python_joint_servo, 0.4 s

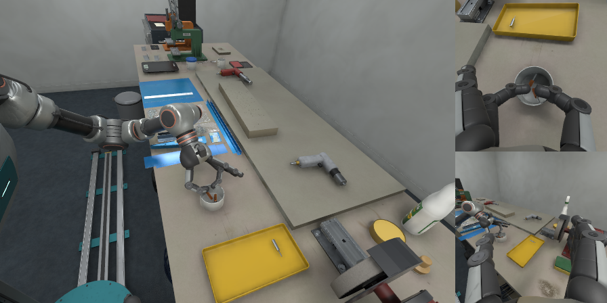R joints -21 45 48 142 -84 49 -114, 403 -305 1192, 81 58 -7, 58 -80 12, 126, tips 0 -75 145, 23 74 147, 0 74 147, -23 74 147. L joints 34 25 -27 105 -116 81 -133, 552 54 953, 27 -67 -70, -96 -19 -19, 5, tips 0 14 129, 23 -92 138, 0 -8 131, -23 -92 138. Torso joints 695. Camera 417 -327 1459, 31 68 -66, 93 -35 8
right.servo_j([-0.373, 0.782, 0.837, 2.476, -1.459, 0.849, -1.994])
right.gripper.move(0.126)
right.move_thumb(0.000, -0.075, 0.145)
right.move_index(0.023, 0.074, 0.147)
right.move_middle(0.000, 0.074, 0.147)
right.move_ring(-0.023, 0.074, 0.147)
left.servo_j([0.590, 0.441, -0.469, 1.827, -2.018, 1.407, -2.323])
left.gripper.move(0.005)
left.move_thumb(0.000, 0.014, 0.129)
left.move_index(0.023, -0.092, 0.138)
left.move_middle(0.000, -0.008, 0.131)
left.move_ring(-0.023, -0.092, 0.138)
torso.move(0.695)

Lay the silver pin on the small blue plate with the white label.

right.servo_j([-0.373, 0.782, 0.836, 2.474, -1.458, 0.849, -1.996])
left.servo_j([0.673, 0.375, -0.514, 1.738, -2.036, 1.419, -2.330])
left.gripper.move(0.027)
left.move_thumb(0.000, 0.023, 0.129)
left.move_index(0.023, -0.101, 0.131)
left.move_middle(0.000, -0.021, 0.130)
left.move_ring(-0.023, -0.101, 0.131)
